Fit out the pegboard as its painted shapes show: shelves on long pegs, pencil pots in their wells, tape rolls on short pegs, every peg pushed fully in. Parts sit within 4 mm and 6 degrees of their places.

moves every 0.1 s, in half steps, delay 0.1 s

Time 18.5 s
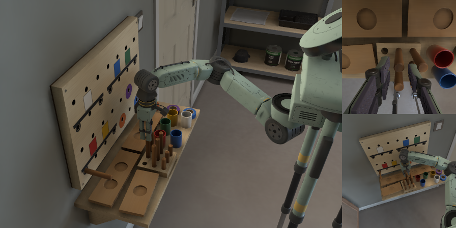C537 R480735529500600500531500595031e552691582

R500528500501500502469
R500510500
hold
hold
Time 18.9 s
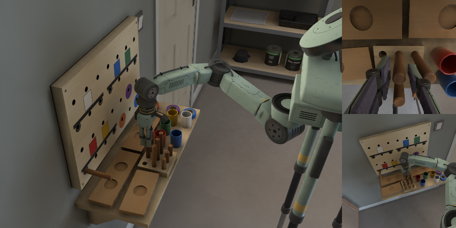C537 R480742529500600500531500595030e552694583

hold
hold
hold
hold
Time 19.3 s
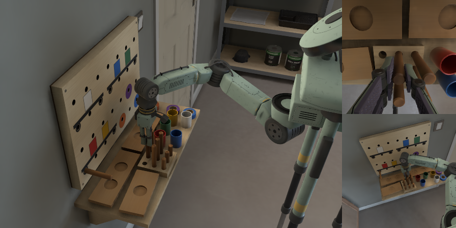C537 R480742529500600500531500595017e552694583

R500498500
R500484500
R500468500
R500448500
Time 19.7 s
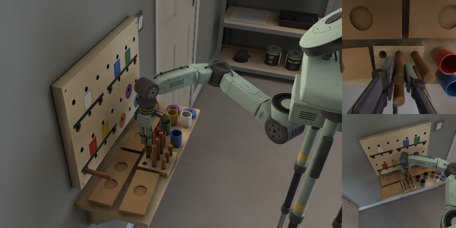C537 R480741529500600500531500595017e552693583

R500434500501500502500
R499438498507500519500e520460503
R501444497512500538500e541458519
R505438496518500555500e560456529
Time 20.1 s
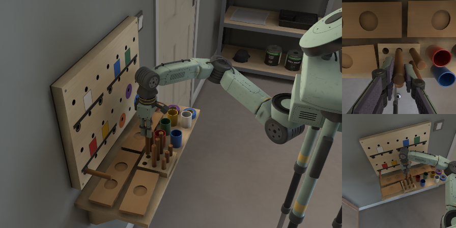C537 R480730529498600501531500595017e553687582

R507428495521500563500e563454528
R507424491522498566500e555474527
R505422492520498567500e541494523
R502424495520500567500e537494519
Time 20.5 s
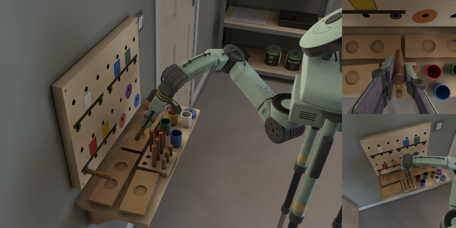C537 R482715528453587516531500595017e565679588

R501424497523502568500e526498514
R499428496523500568500e513512512
R495432498523500568500
R489442500522500566500
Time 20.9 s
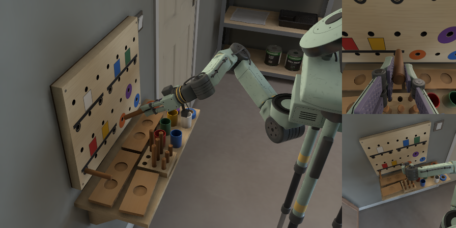C537 R482699527419552526531500595017e571680591

R487452500522500565500
R488466502517500551500e499498498
R490480502511500536500e497498497
R494490502507500519500
